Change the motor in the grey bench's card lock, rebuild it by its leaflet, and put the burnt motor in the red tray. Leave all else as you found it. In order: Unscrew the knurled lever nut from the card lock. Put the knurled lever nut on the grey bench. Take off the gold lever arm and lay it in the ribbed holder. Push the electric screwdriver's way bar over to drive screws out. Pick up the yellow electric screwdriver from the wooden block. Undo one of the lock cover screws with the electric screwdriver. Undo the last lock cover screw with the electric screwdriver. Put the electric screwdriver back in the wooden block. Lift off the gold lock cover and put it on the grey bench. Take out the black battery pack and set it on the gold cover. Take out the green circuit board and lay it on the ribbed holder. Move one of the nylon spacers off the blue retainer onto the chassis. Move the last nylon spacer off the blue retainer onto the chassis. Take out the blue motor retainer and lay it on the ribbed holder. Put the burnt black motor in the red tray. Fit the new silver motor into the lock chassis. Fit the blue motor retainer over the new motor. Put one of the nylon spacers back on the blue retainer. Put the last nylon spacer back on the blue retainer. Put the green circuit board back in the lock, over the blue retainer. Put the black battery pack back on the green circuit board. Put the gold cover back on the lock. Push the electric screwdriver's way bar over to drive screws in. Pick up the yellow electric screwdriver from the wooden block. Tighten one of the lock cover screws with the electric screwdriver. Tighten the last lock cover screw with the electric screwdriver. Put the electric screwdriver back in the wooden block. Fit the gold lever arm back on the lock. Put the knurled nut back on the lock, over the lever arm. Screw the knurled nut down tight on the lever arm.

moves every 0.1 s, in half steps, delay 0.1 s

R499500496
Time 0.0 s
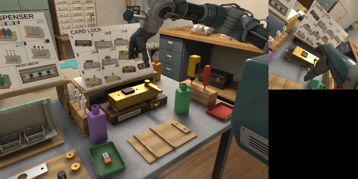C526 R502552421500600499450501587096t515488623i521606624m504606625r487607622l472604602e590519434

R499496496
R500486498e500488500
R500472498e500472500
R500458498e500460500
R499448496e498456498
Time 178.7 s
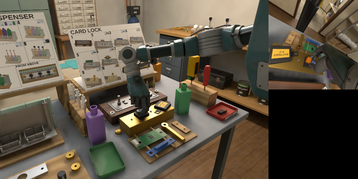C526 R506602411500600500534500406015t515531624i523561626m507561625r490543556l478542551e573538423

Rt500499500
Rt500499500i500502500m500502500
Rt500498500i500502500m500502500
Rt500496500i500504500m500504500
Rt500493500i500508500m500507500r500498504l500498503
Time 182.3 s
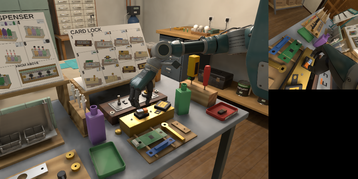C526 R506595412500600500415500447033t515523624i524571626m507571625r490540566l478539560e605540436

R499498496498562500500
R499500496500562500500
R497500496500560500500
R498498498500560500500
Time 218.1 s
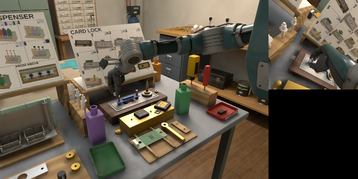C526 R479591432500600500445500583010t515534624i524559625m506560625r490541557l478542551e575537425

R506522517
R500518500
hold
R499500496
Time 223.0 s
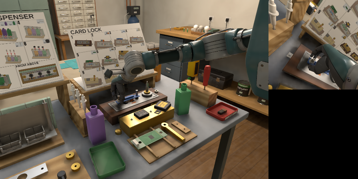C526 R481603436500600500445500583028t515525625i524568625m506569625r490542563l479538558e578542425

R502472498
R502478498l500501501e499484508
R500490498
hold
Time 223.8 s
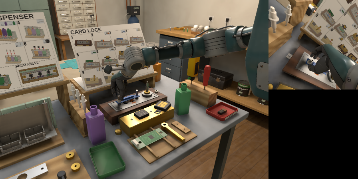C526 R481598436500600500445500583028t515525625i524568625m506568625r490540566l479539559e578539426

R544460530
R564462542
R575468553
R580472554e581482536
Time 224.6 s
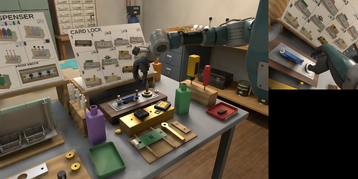C526 R508586455500600500445500583028t515525625i524568625m506568625r490540566l479539559e604533439

R577514552
R571534549
R555558537
R536570526e527522492
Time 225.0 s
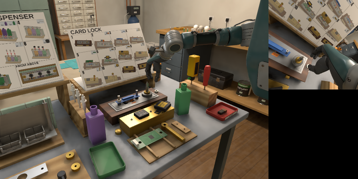C526 R524591466500600500444500583028t515525625i524568625m506568625r490540566l479539559e620533440

R517566510
R504548501
R499526496
hold
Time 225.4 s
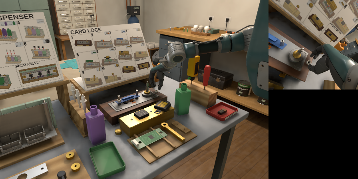C526 R527603469500600500444500583028t515525625i524568625m506568625r490540566l479539559e624538439

hold
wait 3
R497498496
hold
hold
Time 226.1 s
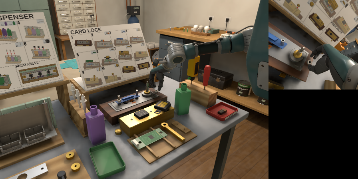C526 R527603469500600500445500583028t515525625i524568625m506568625r490540566l479539559e623538438

hold
R501510496
R503520496
R503524494
R499518496
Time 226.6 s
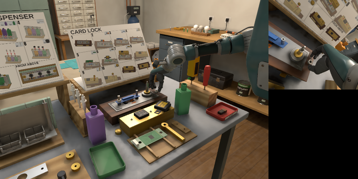C526 R528605468500600500445500583028t515525625i524568625m506568625r490540566l479539559e623539438

R499510496
hold
R500500498
hold
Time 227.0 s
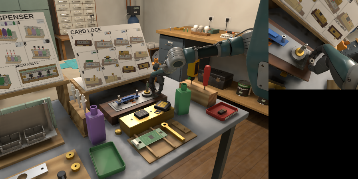C526 R528608468500600500445500583028t515525625i524568625m506568625r490540566l479539559e623541437

Rt500503500i500498500m500498500
Rt500506500i500496500m500496500
R500502498i500496500m500496500
Rt500506500i500496500m500495500
Rt500505500i500496500m500496500
Rt500506499i500496500m500495500
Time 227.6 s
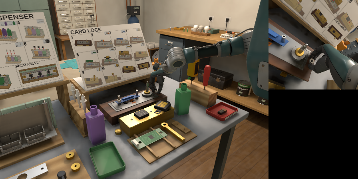C526 R528608468500600500444500583020t515529625i524564625m506564625r490540566l479539559e623541437

Rt500507499i500495500m500495500
R500502498i500495500m500495500
R500500498t500501500i500495500m500501500
R500494498t500504499i499499500m500498499
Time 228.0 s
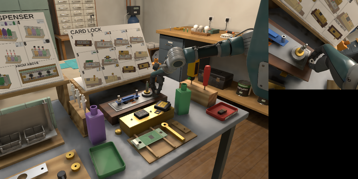C526 R528608468500600500445500583012t515532625i524559626m506560626r490540566l479539559e623541437

R502484498t500509497i499498499m500496498r500500499l500500499
R500470498t501512496i499497498m500494497r500500497l501500497
R499464496t501509497m500495498
R499476496r500500497
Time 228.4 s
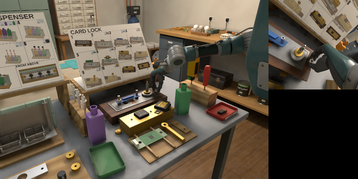C526 R528605469500600500445500583011t515533624i524559626m507560625r490540565l479539558e624540438

Rm499495498r500500497l501500498
Rl500500498
Rt501509498r500500497l500500498
R497494496i499496499r500500497l500500498
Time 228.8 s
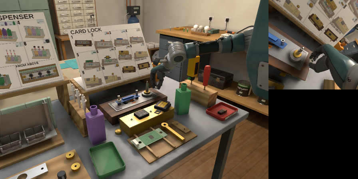C526 R528602468500600500445500583011t515533624i524559625m506560625r490540561l479539555e624538438

R497476496l500501498e501484506
R495452495t501510497r500501497l500501498e499476508
R484430488m500494498l500501498e491466511
R469418476i499495498
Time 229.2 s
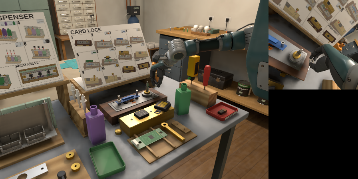C526 R527597468500600500445500583011t515533624i524559625m506560625r490540558l479540553e624536439

R446428461r500501499l500501499
R429450449
R416480442t501511497r499501499l500501499
R414502443r499501499e416502489
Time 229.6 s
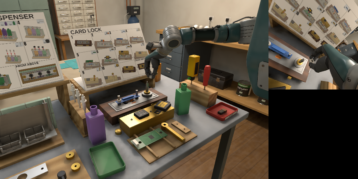C526 R518584461500600500444500583010t515533624i524558625m506559625r490541557l478541551e616531441

R427528447r499502499
R444544459
R469548476
R489538489
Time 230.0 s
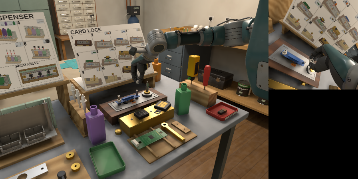C526 R502588451500600500445501583010t515534624i524558625m506560625r490543556l478542551e600533438

R499522496
hold
hold
hold
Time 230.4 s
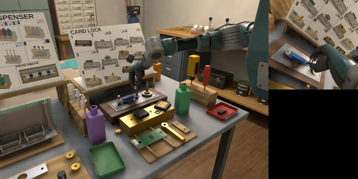C526 R501593450500600500445500583010t515534624i524558625m506560625r490543556l478542551e599536436

R499502496
R503504496
R505508495
hold
R499504496
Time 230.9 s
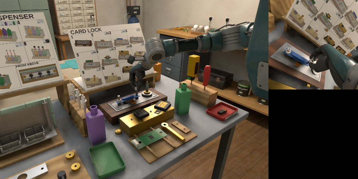C526 R502595450500600500445500583010t515534624i524558625m506560625r490543556l478542551e599537436

hold
R499502496
R500502498
hold
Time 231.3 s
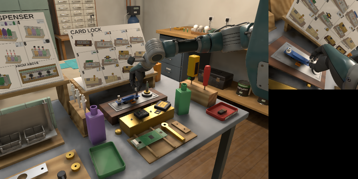C526 R502595450500600500445500583010t515534624i524558625m506560625r490543556l478542551e599537436

R500502498
hold
R500504498
hold
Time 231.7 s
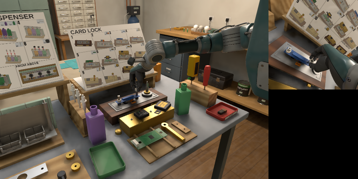C526 R502596450500600500445500583010t515534624i524558625m506560625r490543556l478542551e599538436

R499504496
R499502496
R499502496
hold
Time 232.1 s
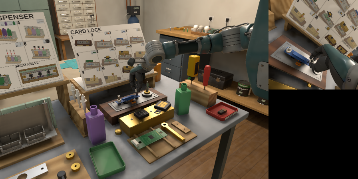C526 R502597450500600500445500583010t515534624i524558625m506560625r490543556l478542551e599538436

hold
R500510498
R500520498
R499524496
R499522496
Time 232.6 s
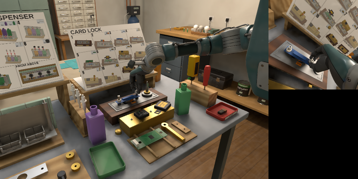C526 R502599450500600500445500583010t515534624i524558625m506560625r490543556l478542551e599539435

R500516498
R500510498
hold
hold
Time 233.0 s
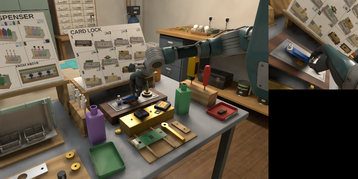C526 R502602450500600500445500583010t515534624i524558625m506560625r490543556l478542551e599541434

hold
Rt501506498i499497499m500497498
Rt501500500i500499500m500499500
Rt500499500i500501500m500501500
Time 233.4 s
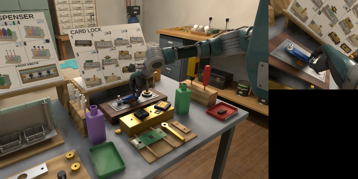C526 R502602450500600500445500583011t515533624i524558625m506560625r490543556l478542551e599541434

Rt500499500i500502500m500502500
Rt500498500i500503500m500503500
Rt500498500i500503500m500503500
Rt500494500i500507500m500507500r500498504l500499503
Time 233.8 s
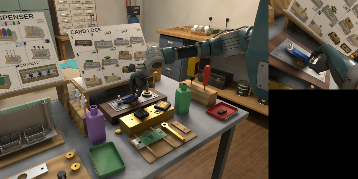C526 R502602450500600500445500583016t515531625i524561625m506562625r490543556l478542551e599541434

Rr500499503
Rm500504500r500498507l501498506
Ri500502500r500500504l501499503
Rr500500504
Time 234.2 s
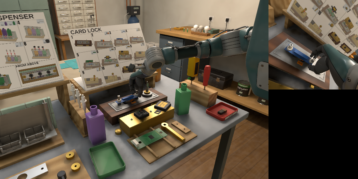C526 R502602450500600500445500583027t515526625i524567625m506568625r490541561l478540555e599541434

Rr500500502l501499503
Rr500500502
Rr500500502
R500492498l500500502
